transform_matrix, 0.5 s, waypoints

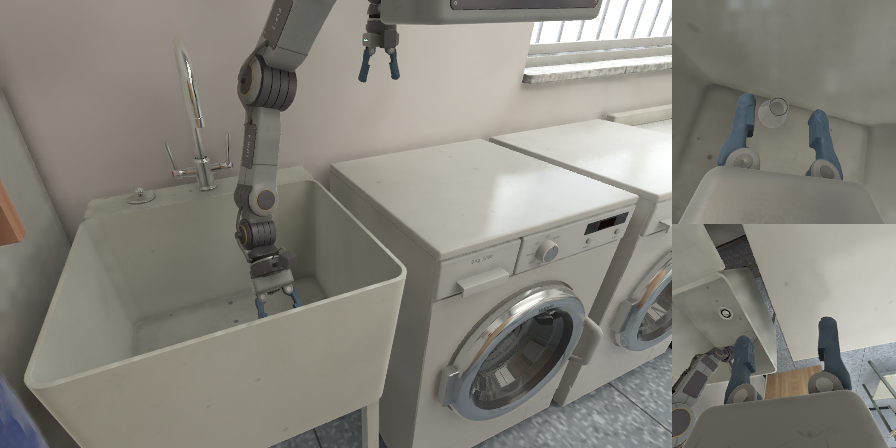R 311 18 1122, 0 0 -100, 0 -100 0, 72. L -15 373 757, -71 -5 -70, -7 100 0, 60. Camera -519 464 1244, 81 -32 -49, -38 -93 -2
right matrix: 1.000 0.000 0.000 0.311 0.000 -1.000 0.000 0.018 0.000 0.000 -1.000 1.122; gripper: 0.072
left matrix: -0.701 -0.069 -0.710 -0.015 -0.048 0.998 -0.050 0.373 0.712 -0.001 -0.703 0.757; gripper: 0.060

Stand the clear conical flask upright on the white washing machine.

right matrix: 1.000 0.000 0.000 0.311 0.000 -1.000 0.000 0.018 0.000 0.000 -1.000 1.069
left matrix: -0.702 -0.069 -0.709 -0.015 -0.049 0.998 -0.049 0.374 0.711 0.000 -0.703 0.703
